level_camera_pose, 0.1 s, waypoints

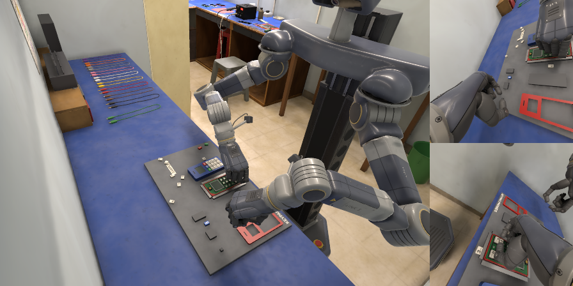R 103 642 632, 3 100 2, 46 1 -89, 5, tips 18 32 107, 18 61 109, 6 44 72, -10 40 62, -22 39 58. L 99 569 408, 0 100 0, 95 0 -30, 4, tips 18 -33 107, 18 -61 108, 7 -44 74, -10 -40 66, -21 -39 60. Base. Camera 673, 3 61 79, 100 -4 0
R526660408503600502546501411005t500500500i500500500m500500500r500500500l500500500 L525642352500600500595500470004t500500500i500500500m500500500r500500500l500500500 B500500500

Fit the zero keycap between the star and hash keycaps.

R522660409503600502536501407006i500499500m500500502r500500501l500500501 Li501501500l500499499 B501500500
